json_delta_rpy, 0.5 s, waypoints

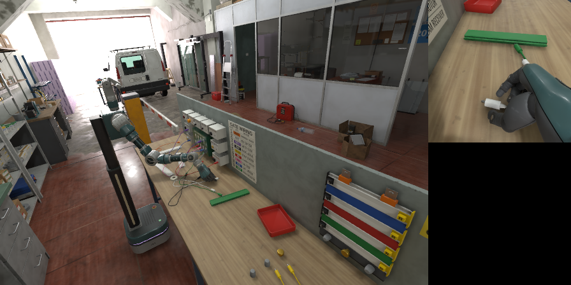R 531 -644 877, 57 -14 -81, -29 -96 -4, 15, tips 15 26 124, 15 68 125, 7 43 74, -10 41 66, -21 39 60. Base. Camera 12 -1770 1763, 39 81 -44, 87 -48 -11

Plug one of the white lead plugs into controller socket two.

{"arm": {"position": {"x": -1.4, "y": 4.2, "z": -5.0}, "rotation": {"roll": -0.3, "pitch": 0.5, "yaw": 4.3}, "grip": 0.00, "thumb": {"thumb_x": 0.5, "thumb_y": 8.8, "thumb_z": -1.8}, "index": {"index_x": 0.5, "index_y": -8.3, "index_z": -1.8}, "middle": {"middle_x": 0.0, "middle_y": 0.1, "middle_z": -1.4}, "ring": {"ring_x": 0.0, "ring_y": -0.6, "ring_z": -1.2}, "little": {"little_x": -0.1, "little_y": 0.6, "little_z": -0.2}}}
